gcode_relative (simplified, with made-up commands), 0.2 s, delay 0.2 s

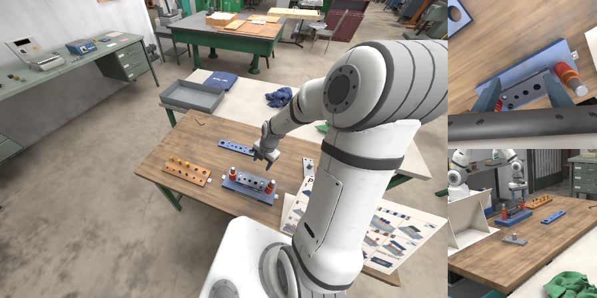R 429 183 152, -1 -1 -100, -38 -92 2, 65. Base. Camera -9 182 767, 56 26 -78, 42 -91 0

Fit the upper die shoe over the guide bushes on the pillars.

G91 G1 X25.6 Y32.4 Z-15.1 A0.0 B-0.3 C-10.6 S82.0
